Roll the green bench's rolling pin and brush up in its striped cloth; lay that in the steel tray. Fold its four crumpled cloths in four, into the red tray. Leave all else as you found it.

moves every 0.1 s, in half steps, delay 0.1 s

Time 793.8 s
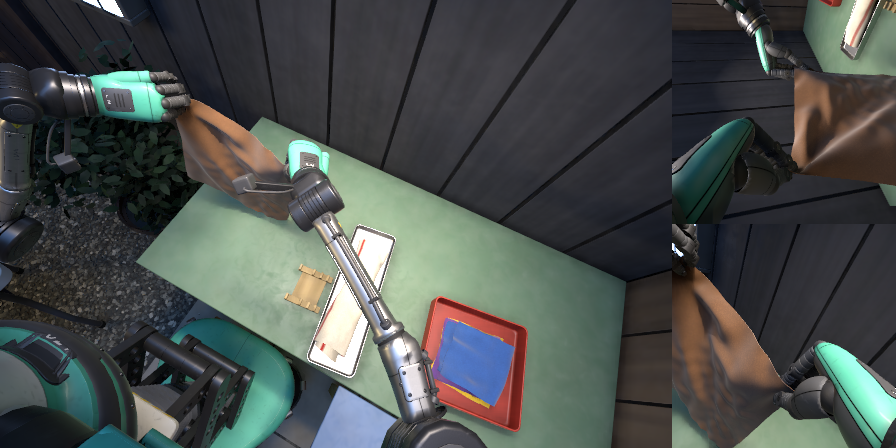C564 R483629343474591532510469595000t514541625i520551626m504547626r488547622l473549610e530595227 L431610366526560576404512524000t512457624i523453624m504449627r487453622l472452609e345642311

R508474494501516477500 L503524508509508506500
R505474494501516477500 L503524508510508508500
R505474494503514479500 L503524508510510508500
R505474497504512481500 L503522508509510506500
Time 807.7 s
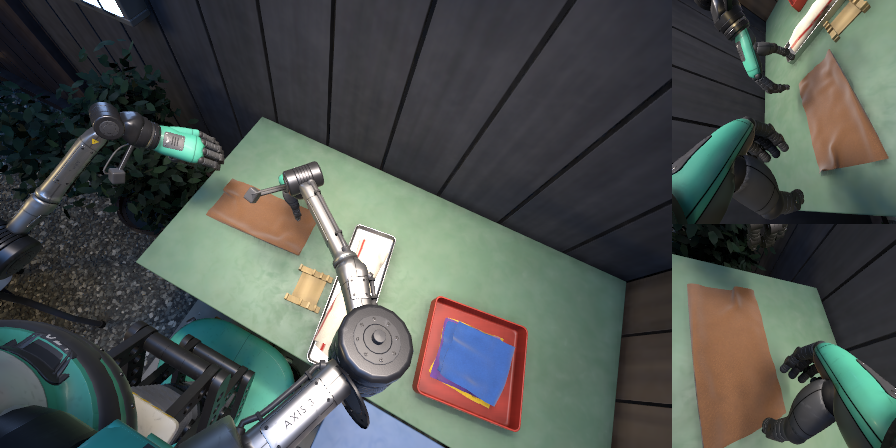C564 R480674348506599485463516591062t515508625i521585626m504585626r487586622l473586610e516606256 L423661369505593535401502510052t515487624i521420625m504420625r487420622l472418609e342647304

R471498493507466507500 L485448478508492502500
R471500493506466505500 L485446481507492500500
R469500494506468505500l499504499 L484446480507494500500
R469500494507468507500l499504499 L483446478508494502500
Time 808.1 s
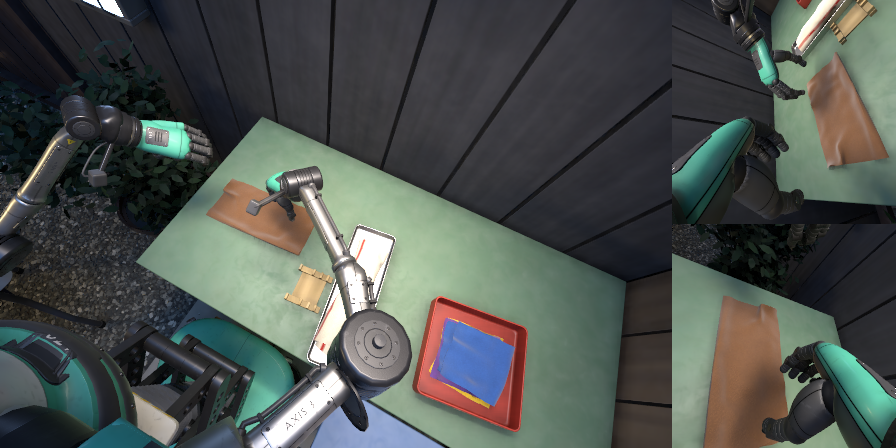C564 R475674347505599491444511582062t515508625i521585626m504585626r487586622l473585610e516608255 L420651366503591541400501506052t515487624i521420625m504420625r487420622l472418609e339646303

R469500494506466508500l499504499 L481444479508494502500
R471498496506466505500l499503499 L482444481508494502500
R472500497505470504500 L483448482507494500500
R476500500505476504500 L484454484507494500500
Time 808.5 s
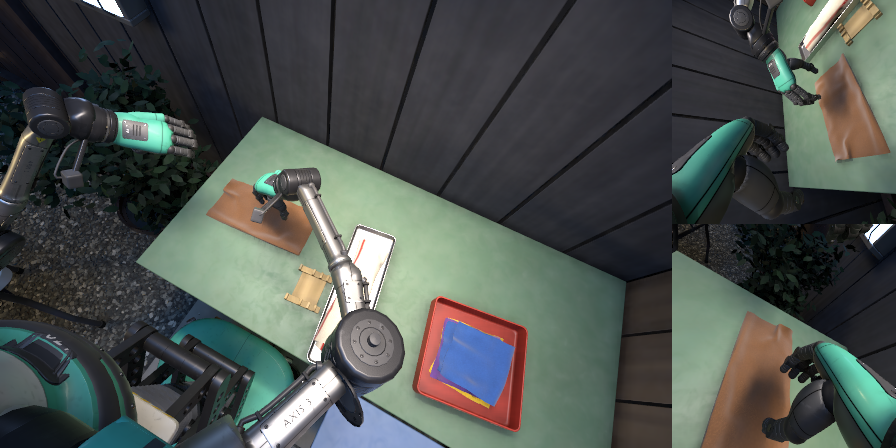C564 R468674346503600496425504566062t515508625i521585626m504585626r487586622l472589609e514611256 L416640362501589546400500502052t515487624i521420625m504420625r487420622l472418609e336645304

R482500498503480505500 L488464486
R489500498502486503500 L492474491503498501500e505498504
R494498499 L495486496
hold
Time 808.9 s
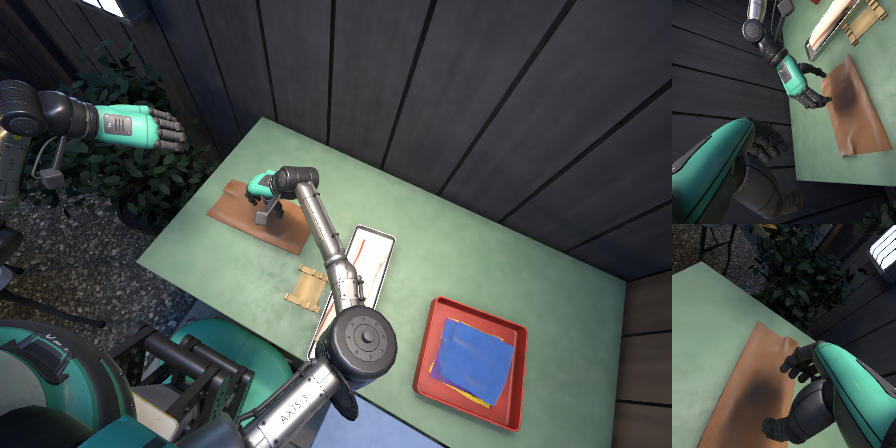C564 R464674346500600500416500554062t515508625i521585626m504585626r487586622l472589609e512613257 L413631359499587550400500499052t515487624i521420625m504420625r487420622l472418609e336643306

hold
R500500500
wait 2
R497506502500498500500
R491512504500496500500
R487520506500494500500
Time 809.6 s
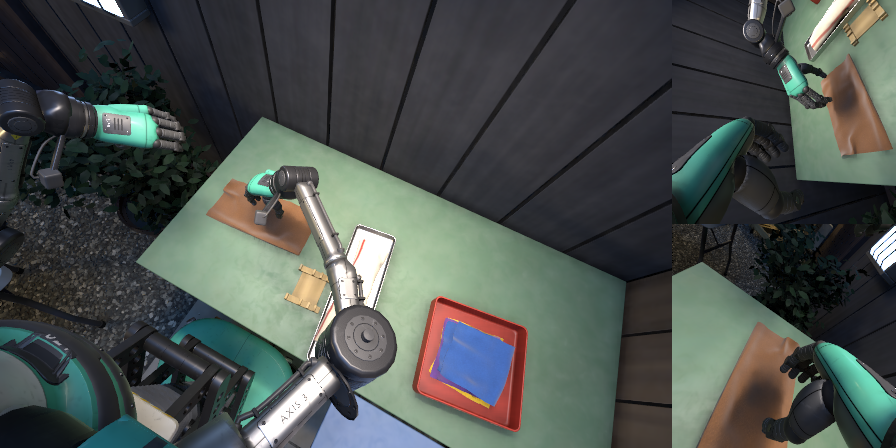C564 R464674346500600500416500554062t515508625i521585626m504585626r487586622l472589609e512613258 L413631359499587550400500499052t515487624i521420625m504420625r487420622l472418609e336643305

R487528509500492500500
R483536511501490502500e476512519
R482540510501488502500
R484542508502490499500
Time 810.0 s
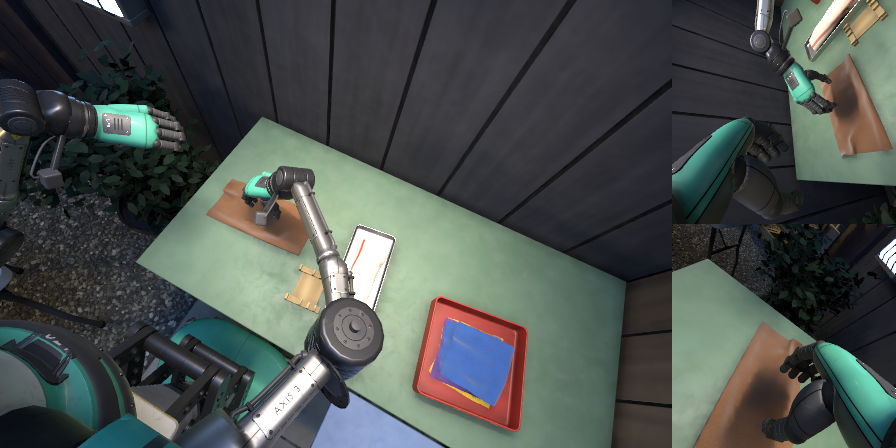C564 R461680348500600500413500549062t515508625i521585626m504585626r487586622l472589609e507615261 L413631359499587550400500499052t515487624i521420625m504420625r487420622l472418609e336643305

R487544506500490500500
R491540504
R492536503500496500500
R495526503502496499500
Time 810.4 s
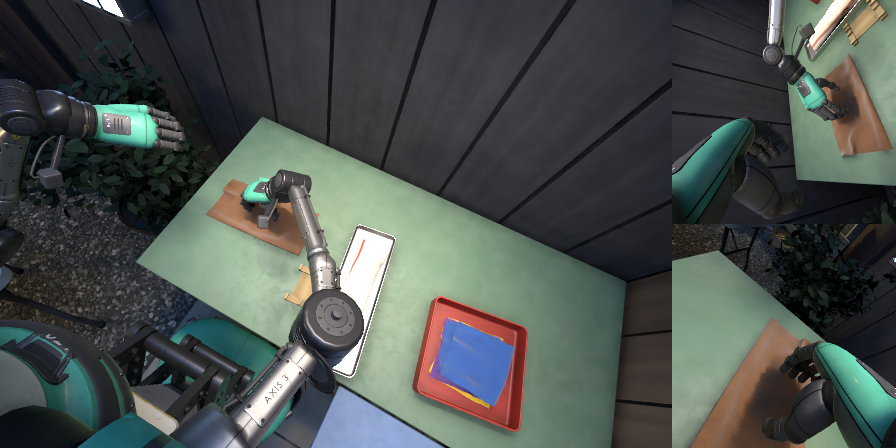C564 R458689350500600499410500543062t515508625i521585626m504585626r487586622l472589609e501619264 L413631359499587550400500499052t515487624i521420625m504420625r487420622l472418609e336644306

R497520502
R500510500
hold
hold
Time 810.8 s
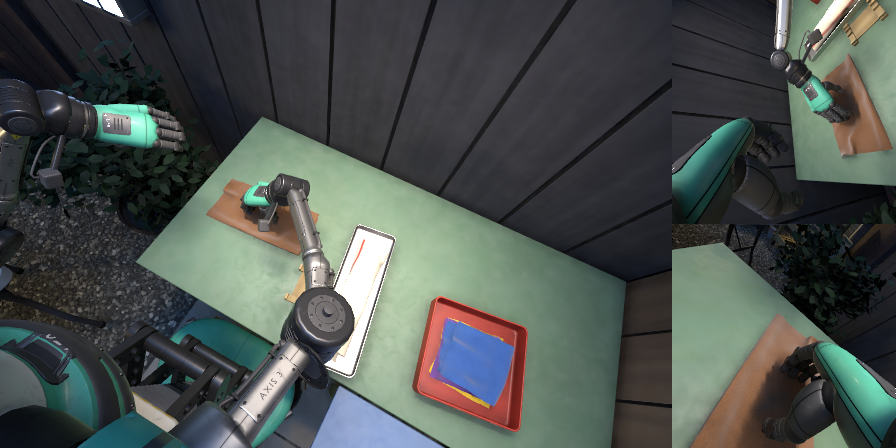C564 R458693350500600500409500542062t515508625i521585626m504585626r487586622l472589609e499621265 L413631359499587550400500499052t515487624i521420625m504420625r487420622l472418609e336644306

hold
R500502500
R500506500
R500508500
R500508500
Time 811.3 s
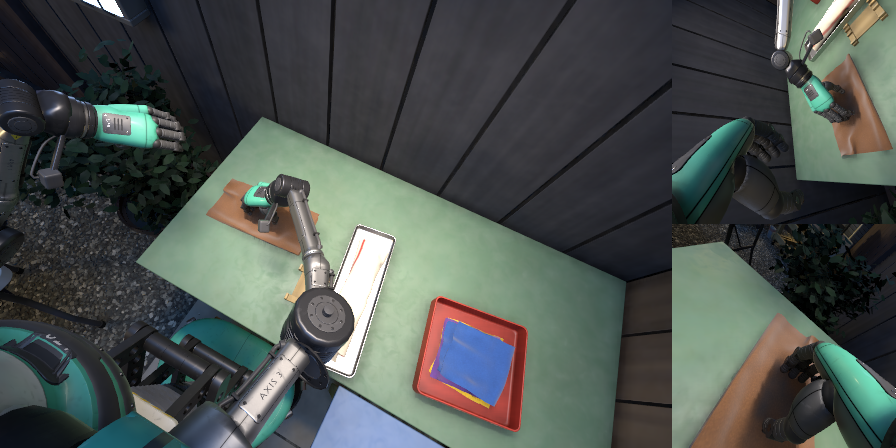C564 R458694350500600500409500542062t515508625i521585626m504585626r487586622l472589609e499622265 L413631359499587550400500499052t515487624i521420625m504420625r487420622l472418609e336644305

R497508499
R499508498
R502510499m500501500
R502510499
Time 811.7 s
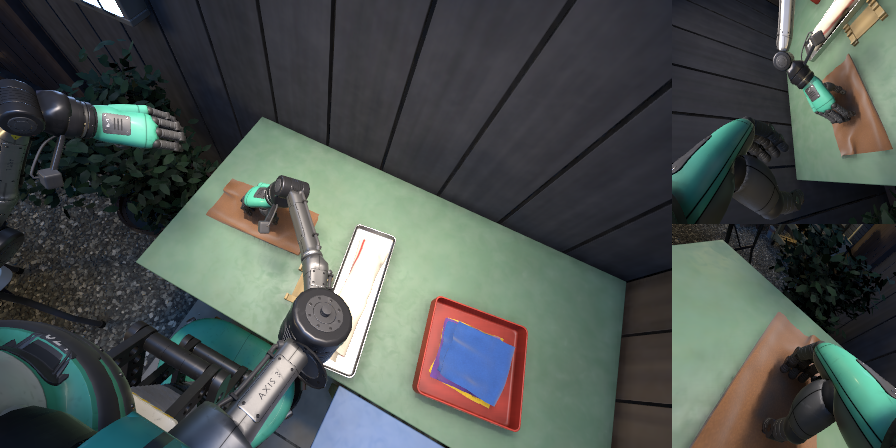C564 R457695350500600501409500542062t515508625i521585626m504584625r487586622l472589609e498622265 L413631359499587550400500499052t515487624i521420625m504420625r487420622l472418609e336644305

hold
hold
Rt500505500i500495500m500495501r500494500l500496500
Rt500511500i500489500m500489501r500489500l500491500
Rt500512500i500488500m500488500r500488500l500492499
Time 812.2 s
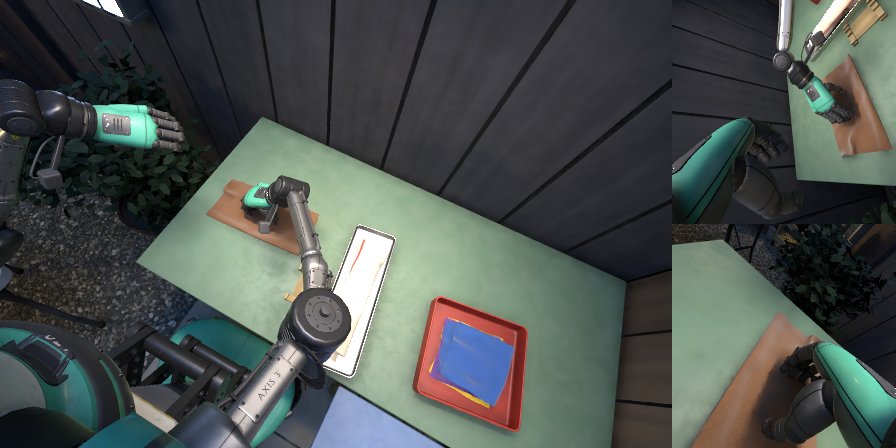C564 R457695350500600501409499542061t515508625i521584625m504584625r487585622l472587610e498622265 L413631359499587550400500499052t515487624i521420625m504420625r487420622l472418609e336644305

Rt500511500i500488500m500488500r500489500l500495498
Rt500510500i500494500m500495500r500495500l500493499
Rt500500499i500499500m500501500r500495500
Rt500508498i500494499m500497499r500494500l500490500
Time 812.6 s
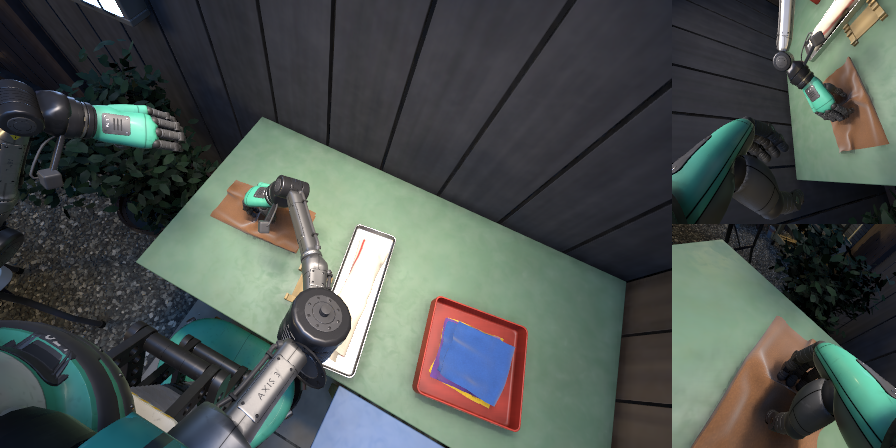C564 R457695350500600501409500542039t515518625i521572626m504571625r487572622l472578609e498622265 L413631359499587550400500499052t515487624i521420625m504420625r487420622l472418609e336644305

R501508497t501516497i500489498m500494499r500493500l500492500
R502508496t501520496i500487498m500493499
R503508498t501515496i500490498m500494499r500497500l500496500
Rt500506499m500496500r500496500l500495500
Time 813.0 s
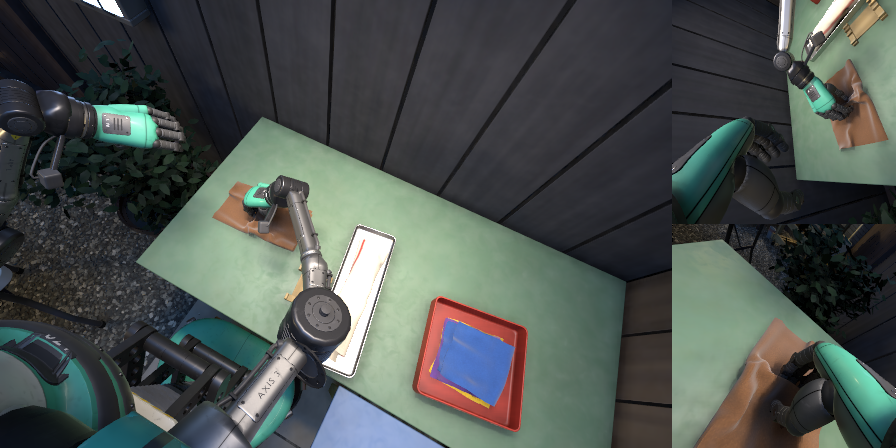C564 R457695350500600500409500542021t516529623i521564624m504566624r487565622l472567609e498622265 L413631359499587550400500499052t515487624i521420625m504420625r487420622l472418609e336644306

R503506498t500498501i500499500r500495500l500495500
Rt500494502i500501501m500499501l500496500
Rt499494502r500497500l500497500
Rt499494502m500500501r500498500
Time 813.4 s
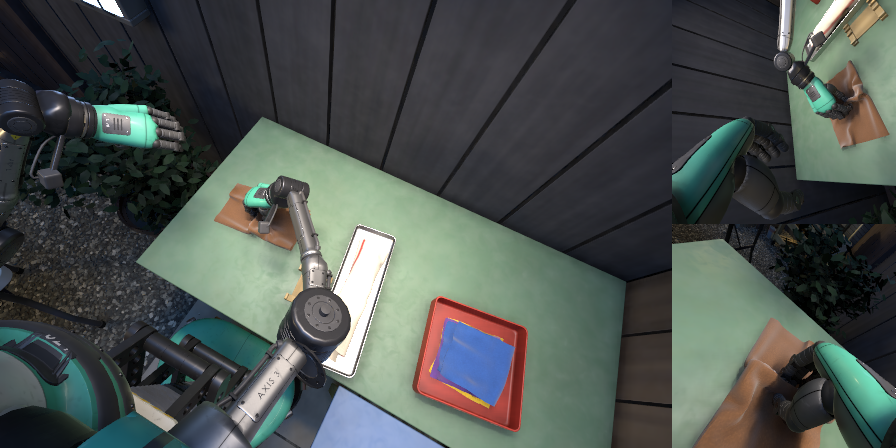C564 R457695350500600501409500542008t516537621i521558623m504561624r487559622l472561609e497623265 L413631359499587550400500499052t515487624i521420625m504420625r487420622l472418609e336644306

Rt499495502i500502501r500498500l500498500
Rm500500501r500498500
Rt500496501
Ri500501501l500499500
Rt500498501i500500501m500499501r500499500
Rt500504499i500497500m500498500
R503510498t501512497i500494498m500496499r500499500l500499500
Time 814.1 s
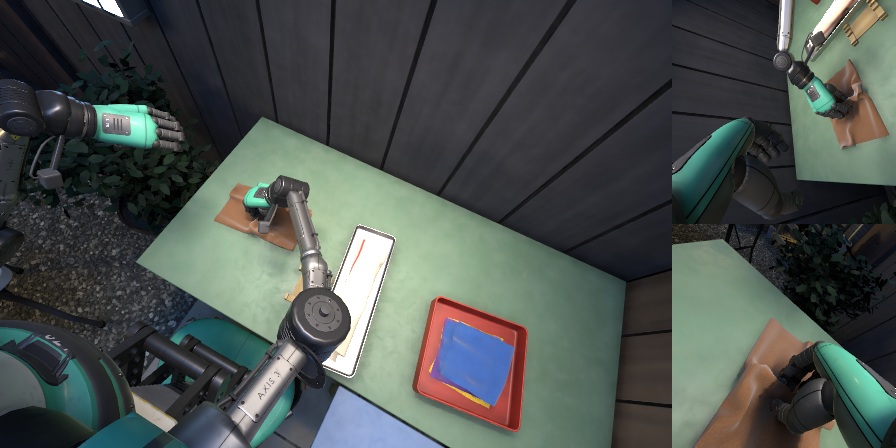C564 R457695350500600501409500542013t515531623i521558624m504560625r487556622l472558609e497622265 L413631359499587550400500499052t515487624i521420625m504420625r487420622l472418609e336644305

Rt502517494i500491497m500495498r500499500
Rt501513496m500496499r500499500l501498500
Rm500497500r500498500
R502508496t501511496i499494498
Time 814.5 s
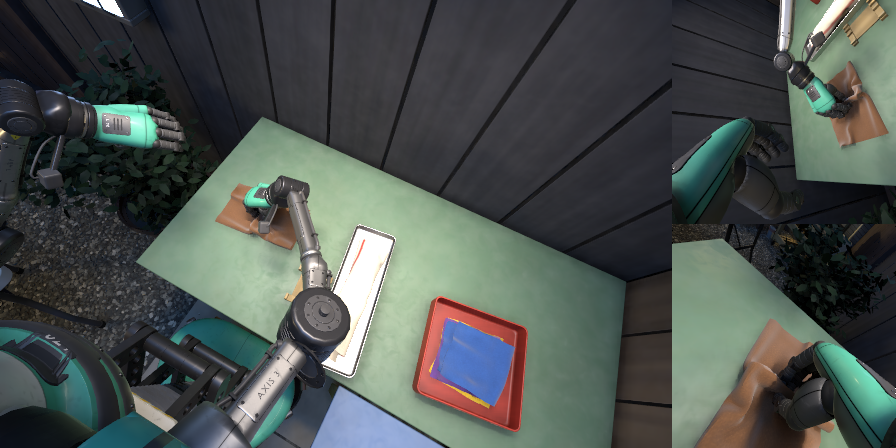C564 R457695350500600501409500542001t516539622i521554623m504556623r487555622l472557609e497623265 L413631359499587550400500499052t515487624i521420625m504420625r487420622l472418609e336644305

R502510496t501512496i499493498m500496499r500498500l500498500
Rr500498500
Rl500498500
Rt501513495i500492497m500496499r500498499
hold
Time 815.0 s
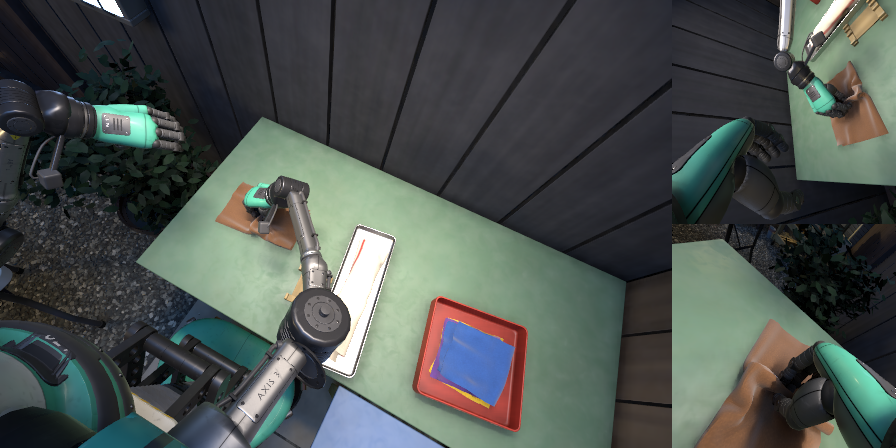C564 R457695350500600501409500542001t516539622i521554624m504555624r487553622l473554609e497623265 L413631359499587550400500499052t515487624i521420625m504420625r487420622l472418609e336644305

hold
Ri499492498
R502510496r500499500l500499500
Rt501514495m501496499r500498500
R503510498i499492497l500499500
Rt501515495m501495499l500499500
Rr500498500
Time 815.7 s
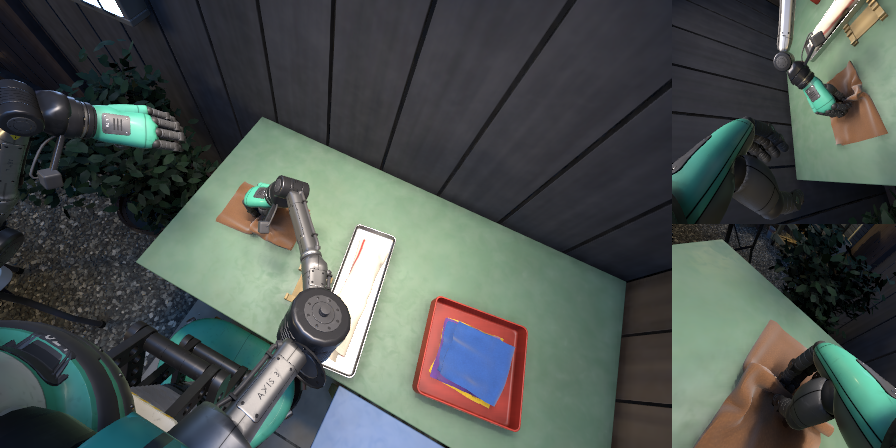C564 R457695350500600501409500542000t516538623i520553624m505553625r487551622l472552609e497623265 L413631359499587550400500499052t515487624i521420625m504420625r487420622l472418609e336644306

Ri500491497l500499500
R500500500500500500500t502516494
R502500499m500495498r501498499l500499500
R505500497t501517494i499490496
R505492497l500499500
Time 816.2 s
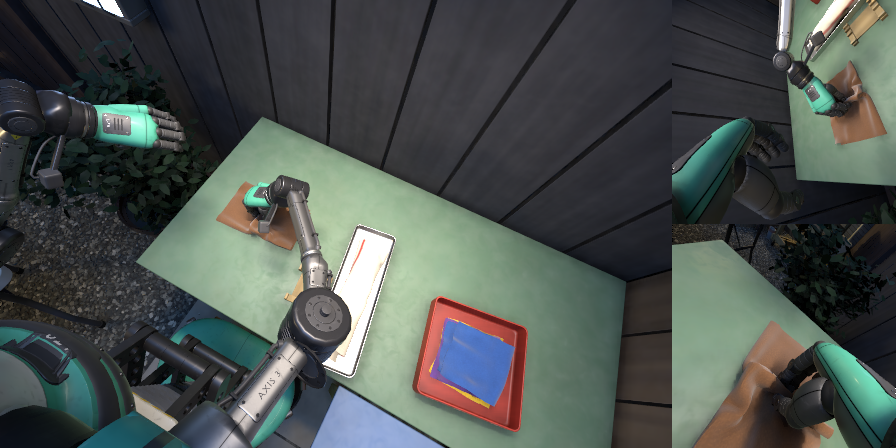C564 R457695351500600501409499541000t516538623i521553625m505553625r487550622l472551609e498622265 L413631359499587550400500499052t515487624i521420625m504420625r487420622l472418609e336644306

R502482496499500498500
R500470500i499489496m500495498r500498500
R502466499
R502462499498500501500l500499500
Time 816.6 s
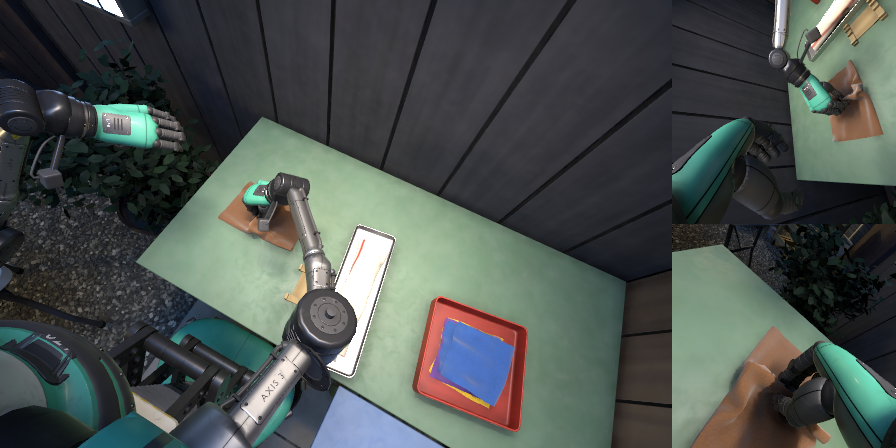C564 R458691350500600500409500542000t516538623i521554625m504553625r487549622l472550609e500621265 L413631359499587550400500499052t515487624i521420625m504420625r487420622l472418609e336644306

R502464499t501518494m500494498
R500464500t501518493
R500464500i499488495
R500462500t501519493i499487495m501494497
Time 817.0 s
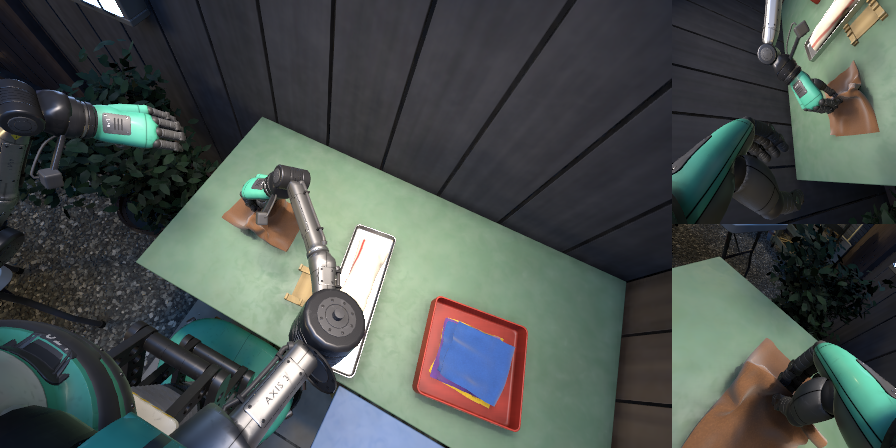C564 R458683350500600500409500541000t516538624i521554626m504552626r487548622l472549609e502618264 L413631359499587550400500499052t515487624i521420625m504420625r487420622l472418609e336644306

R500462500
R500464500e513478501
R500464500e511478502
R502464499m500493497
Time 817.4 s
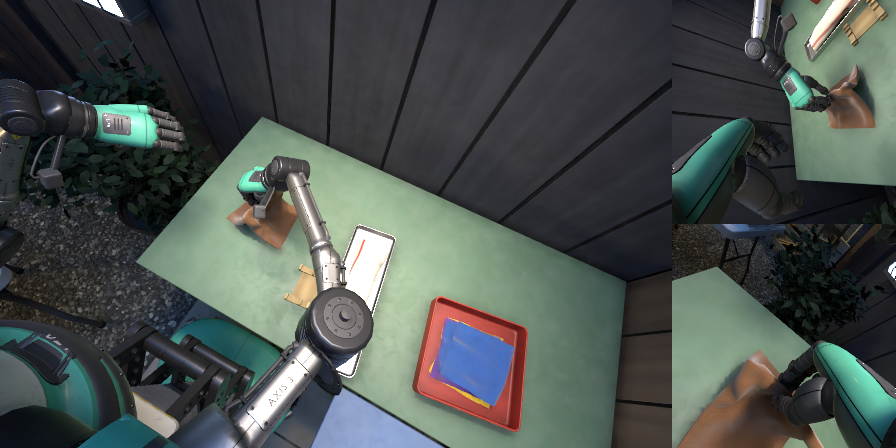C564 R458676350500600500409500542000t516538624i520554626m505552626r487548622l472549609e505615264 L413631359499587550400500499052t515487624i521420625m504420625r487420622l472418609e336644306

R502464499
R502464499
R499464498500502500500
R501464497
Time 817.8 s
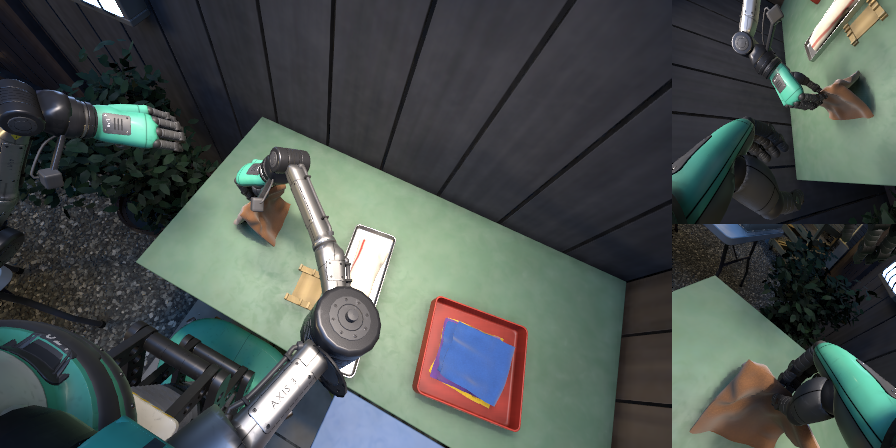C564 R458669350500600500409500541000t516538624i520554626m504552626r487548622l472549609e507612264 L413631359499587550400500499052t515487624i521420625m504420625r487420622l472418609e336644306

R501464497
R501464497
R499464496
R501464494
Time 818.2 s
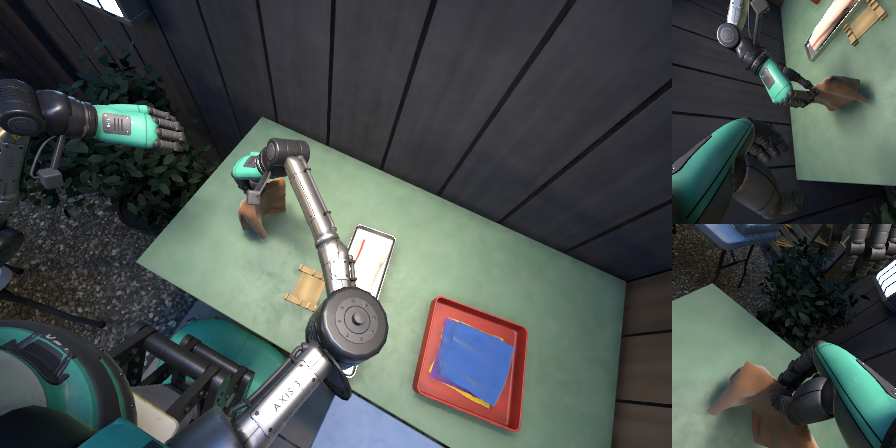C564 R458661349500600500409500542000t516538624i520554626m504552626r487548622l472549609e508609263 L413631359499587550400500499052t515487624i521420625m504420625r487420622l472418609e336644306

R501464494500502500500
R501468494
R501472494
R499478496
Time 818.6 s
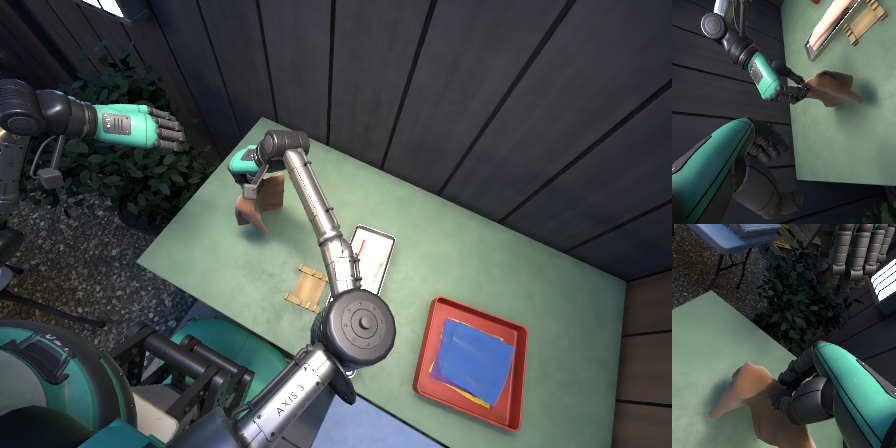C564 R458654348500600500410500543000t516538624i520554626m504552626r487548622l472549609e510606262 L413631359499587550400500499052t515487624i521420625m504420625r487420622l472418609e336644306

R499484498e504486499
R499490498
hold
hold
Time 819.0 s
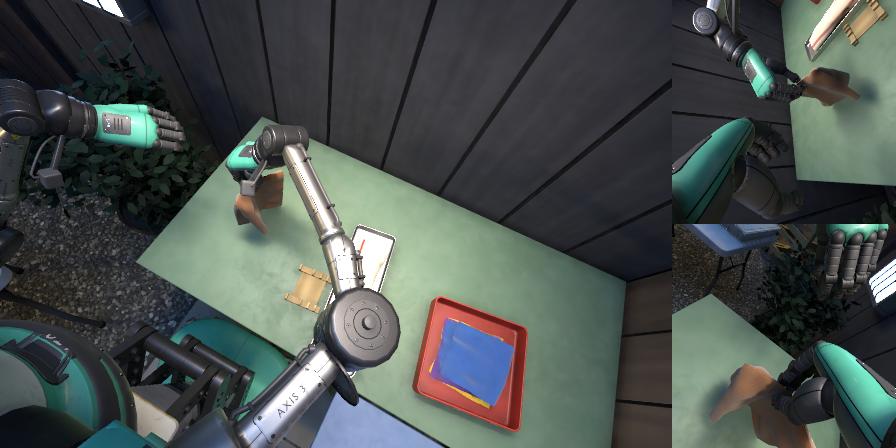C564 R458651348500600500410500543000t516538624i520554626m504552626r487548622l472549609e511604262 L413631359499587550400500499052t515487624i521420625m504420625r487420622l472418609e336643306

R500500500
hold
hold
hold
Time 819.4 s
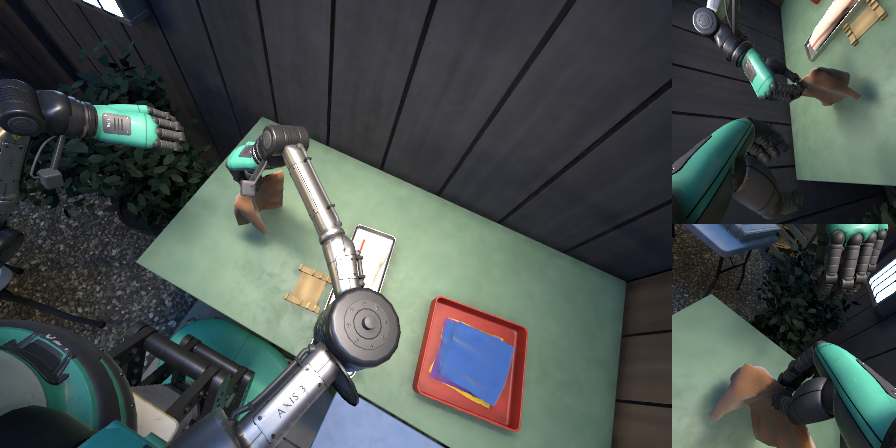C564 R458651347500600500410500543000t516538624i520554626m504552626r487548622l472549609e511604262 L413631359499587550400500499052t515487624i521420625m504420625r487420622l472418609e336644305

hold
hold
hold
hold
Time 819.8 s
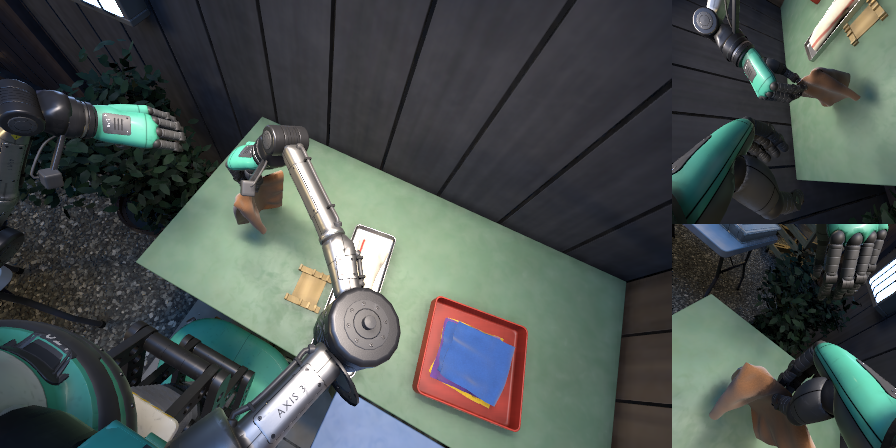C564 R458651347500600500410500543000t516538624i520554626m504552626r487548622l472549609e511604262 L413631359499587550400500499052t515487624i521420625m504420625r487420622l472418609e336644305

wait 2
R502498499
R506496491500504500500
R512490482500508500500
R520484472500510500500
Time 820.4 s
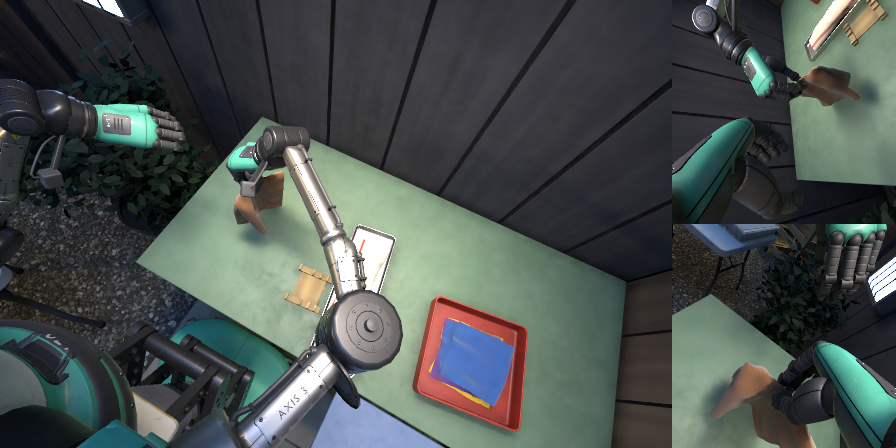C564 R459651346500600500410500545000t516538624i520554626m504552626r487548622l472549609e512604261 L413631359499587550400500499052t515487624i521420625m504420625r487420622l472418609e336644305

R529478464500514500500
R536476456499518498500
R541474450499520498500
R542476448500522500500
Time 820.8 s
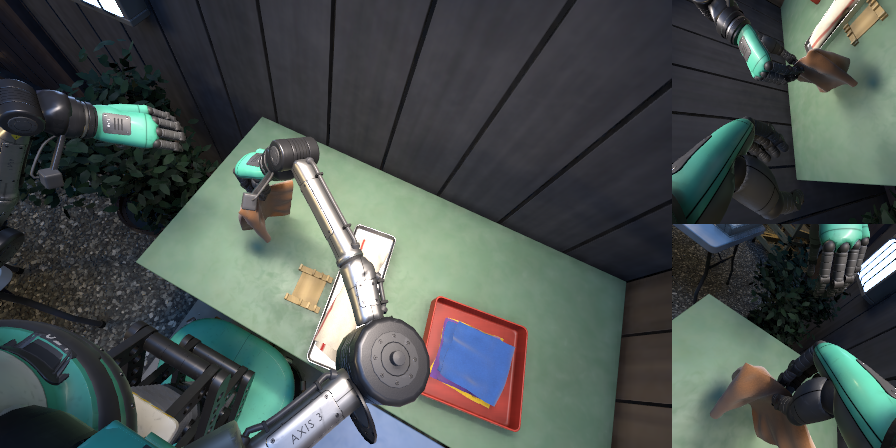C564 R465646339500600500416500554000t516538624i520554626m504552626r487548622l472549609e519602253 L413631359499587550400500499052t515487624i521420625m504420625r487420622l472418609e336644305

R543480446500522500500
R545486448500522500500
R546490450500520500500e528482430
R546494450498518501500
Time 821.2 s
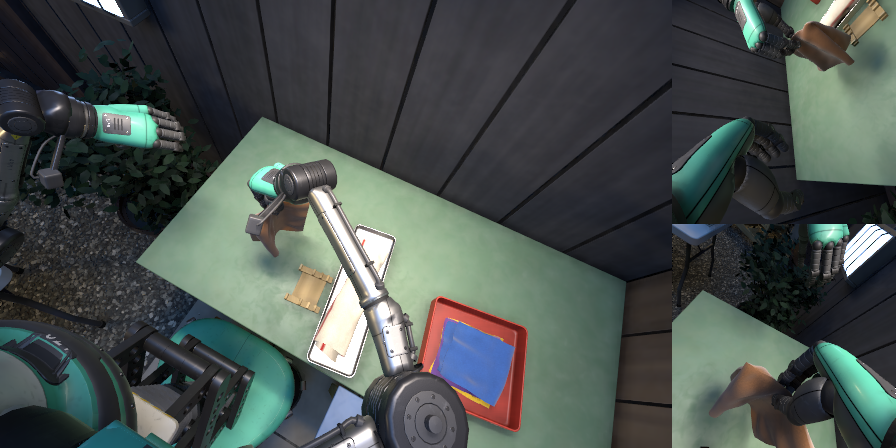C564 R474643328500600501426500567000t516538624i520554626m504552626r487548622l472549609e526600238 L413631359499587550400500499052t515487624i521420625m504420625r487420622l472418609e336644305

R547496449498518501500
R548496450497516499500
R550496449499516498500
R551498451500516500500
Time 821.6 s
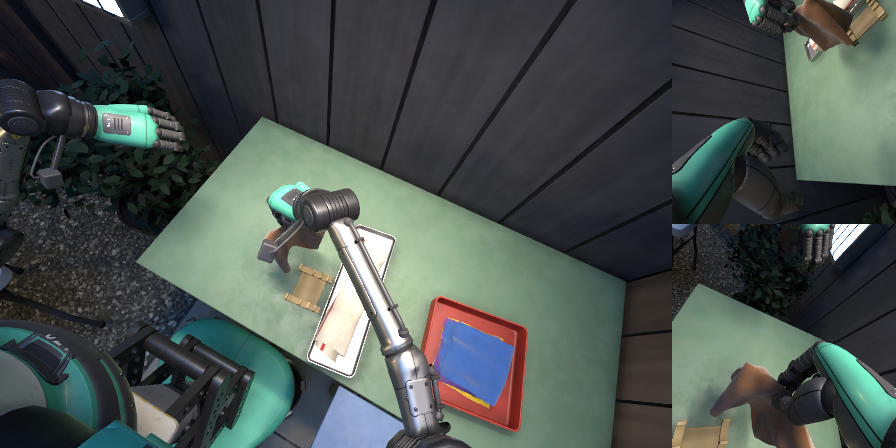C564 R484642317500600500434500575000t516538624i520554626m504552626r487548622l472549609e530597224 L413631359499587550400500499052t515487624i521420625m504420625r487420622l472418609e336643305

R551498451498516501500
R552498452498516501500
R551498451500516500500
R551498451499518498500
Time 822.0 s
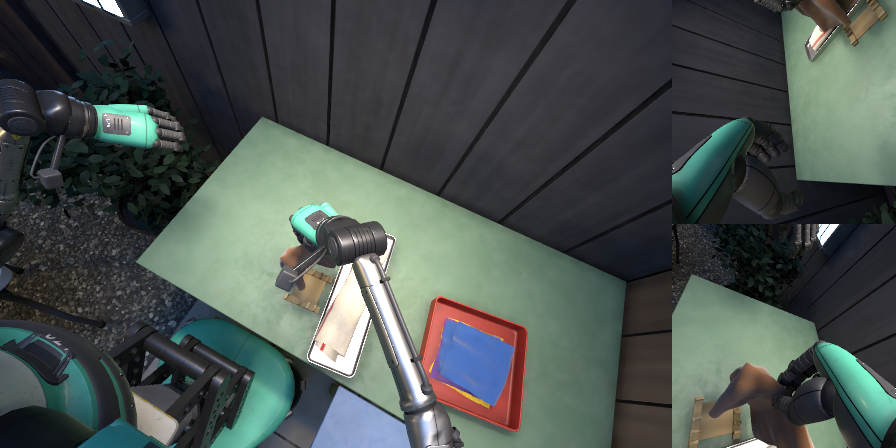C564 R495642307500600500444500583000t516538624i520554626m504552626r487548622l472549609e531594209 L413631359499587550400500499052t515487624i521420625m504420625r487420622l472418609e336643305

R551498451499518498500
R552498452498516501500
R554498451500516500500
R553498450500516500500
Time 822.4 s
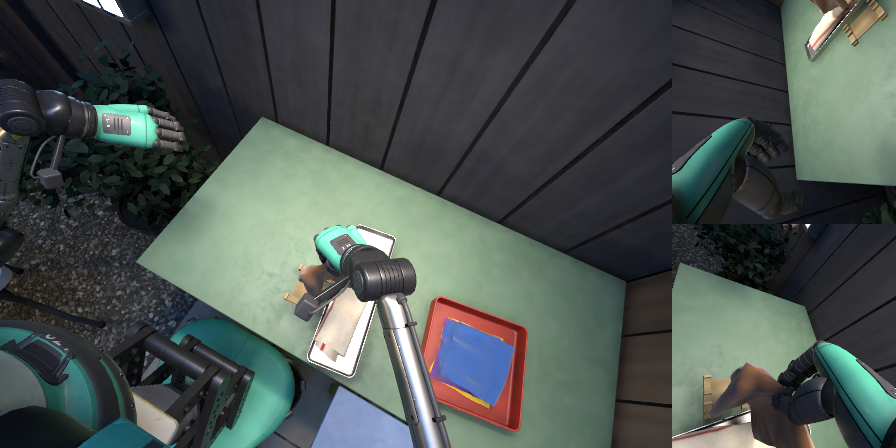C564 R506641297500600500454500589000t516538624i520554626m504552626r487548622l472549609e529590195 L413631359499587550400500499052t515487624i521420625m504420625r487420622l472418609e336643305

R550500449500516500500
R551498451498516501500
R550500449497516499500
R550500449499518498500e472484449
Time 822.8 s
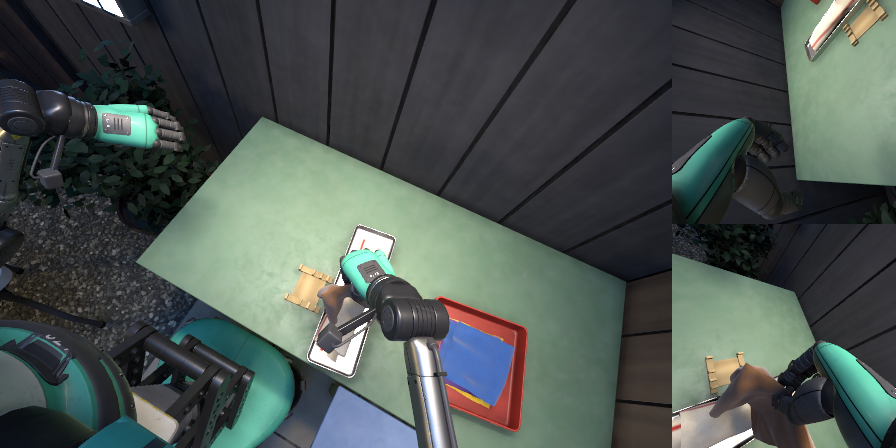C564 R517641286500600500465500594000t516538624i520554626m504552626r487548622l472549609e524586182 L413631359499587550400500499052t515487624i521420625m504420625r487420622l472418609e336643305

R547500449500518500500e471488454
R546498447500516500500
R545500445498514501500
R544502444498514501500
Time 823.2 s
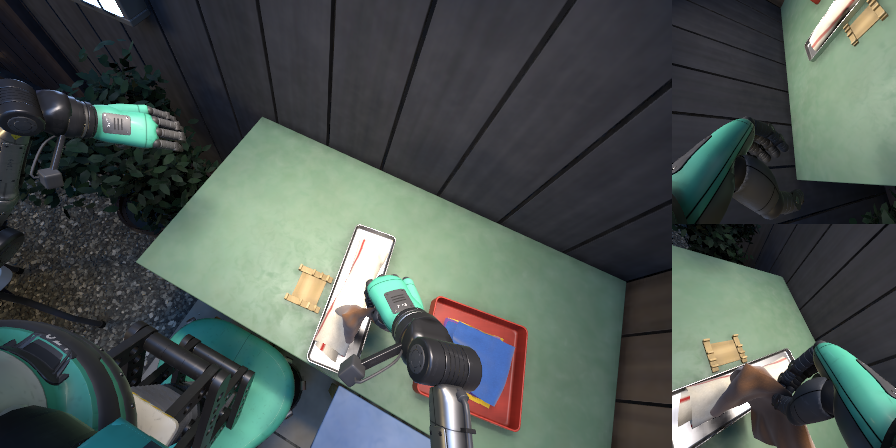C564 R526641275500600500477500597000t516538624i520554626m504552626r487548622l472549609e518582172 L413631359499587550400500499052t515487624i521420625m504420625r487420622l472418609e336643306

R544502444500514500500
R543502442500514500500
R542504440500514500500
R541504439500514500500
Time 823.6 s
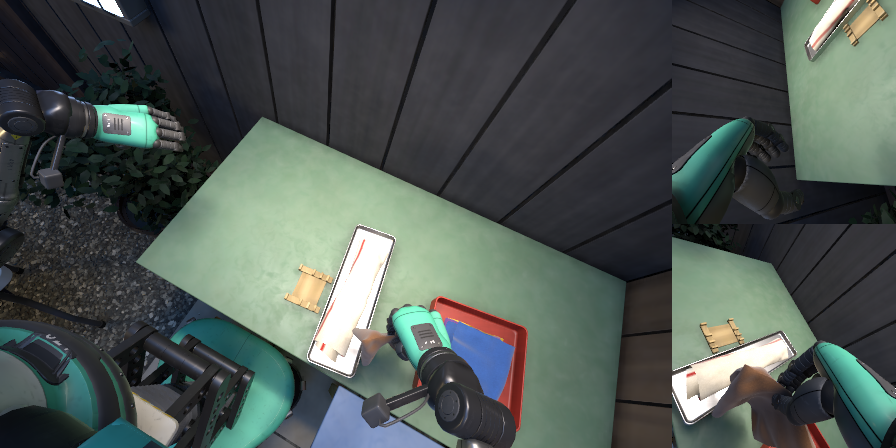C564 R535642263500600500487500599000t515538624i520554626m504552626r487548622l472549609e511579164 L413631359499587550400500499052t515487624i521420625m504420625r487420622l472418609e336643305

R539506440499514498500
R540506441497514499500
R540506441498514501500
R541508443500514500500
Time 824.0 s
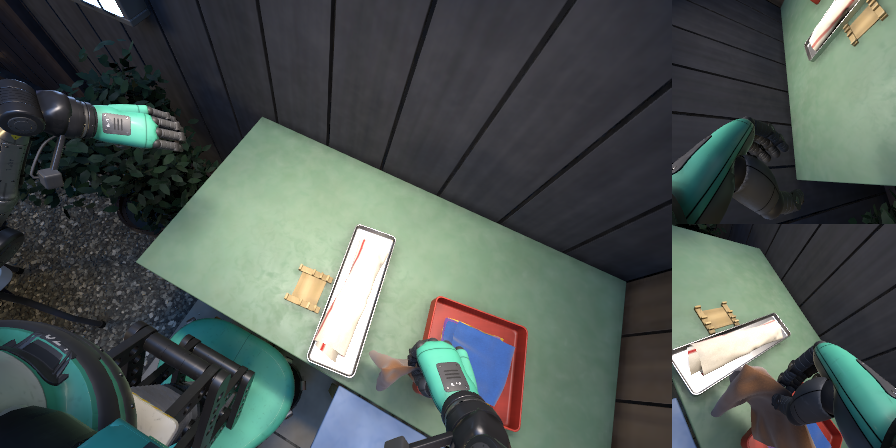C564 R544643250500600499497501600000t515538624i520554626m504552626r487548622l472549609e504577158 L413631359499587550400500499052t515487624i521420625m504420625r487420622l472418609e336643305

R541508443500514500500
R542508445500514500500e484512487
R545510448500514500500e484508487
R547512451499512498500e490504492
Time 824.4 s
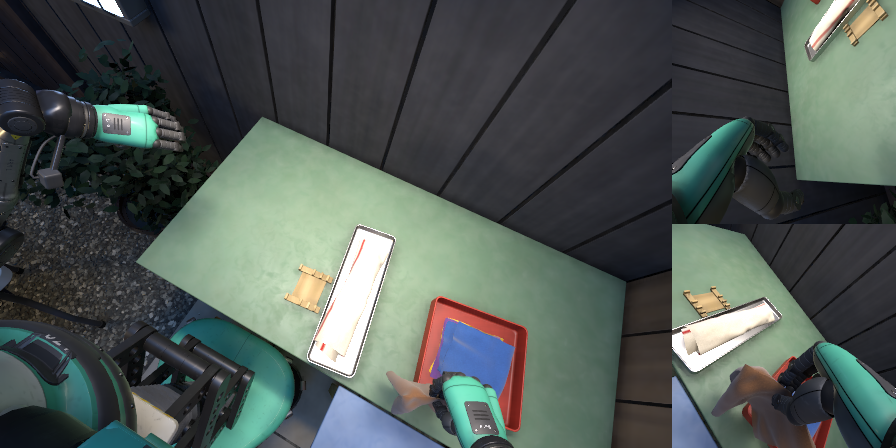C564 R552645239500600500507500600000t515538624i520554626m504552626r487548622l472549609e499578154 L413631359499587550400500499052t515487624i521420625m504420625r487420622l472418609e336643305

R550516452499512498500
R554522451500512500500
R559530448500512500500
R558536451500512500500
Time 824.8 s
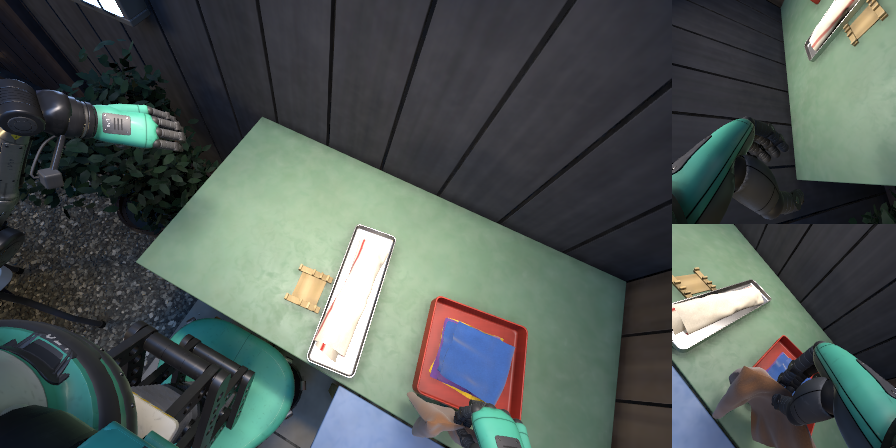C564 R563649228500600500516500599000t515538624i520554626m504552626r487548622l472549609e499579154 L413631359499587550400500499052t515487624i521420625m504420625r487420622l472418609e336644306

R555538456499512498500
R542536466499510498500
R528530481499510498500 L500500500
R521524510
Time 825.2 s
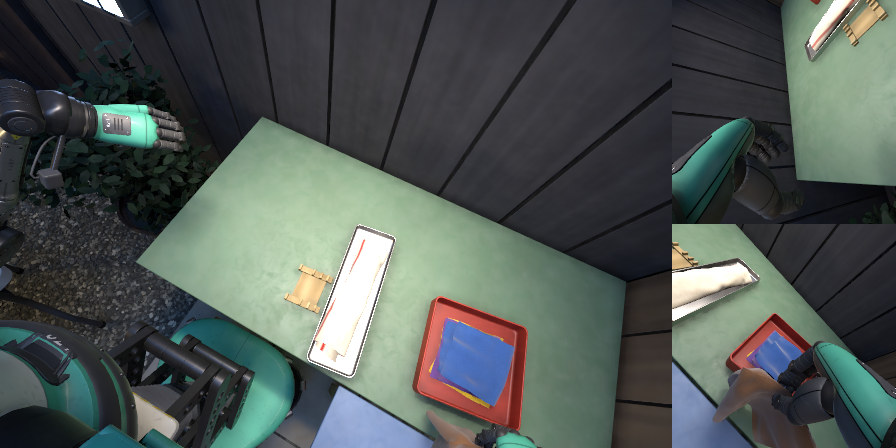C564 R573657220500600500524500597000t515538624i520554626m504552626r487548622l472549609e502582155 L413631359499587550400500499052t515487624i521420625m504420625r487420622l472418609e336644306

R519518538
R524514564
R528516573
R528518573
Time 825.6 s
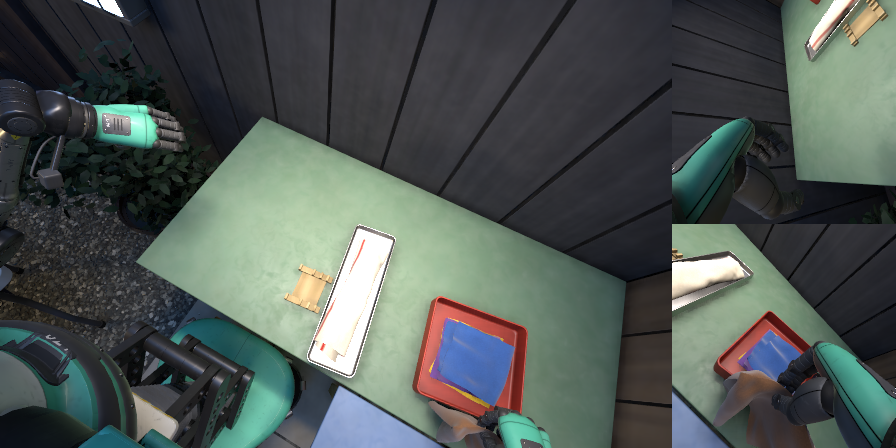C564 R578661228500600499525501597000t515538624i520554626m504552626r487548622l472549609e508584160 L413631359499587550400500499052t515487624i521420625m504420625r487420622l472418609e336644306

R523522566
R521524556
R517524546
R512520533
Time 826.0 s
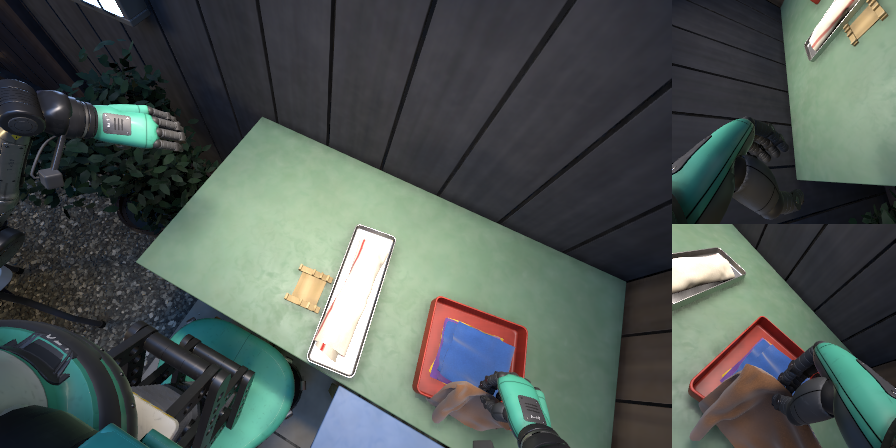C564 R583665241500600499525501597000t515538624i520554626m504552626r487548622l472549609e517586170 L413631359499587550400500499052t515487624i521420625m504420625r487420622l472418609e337644306

R509514523
R503508512
R501502504
hold
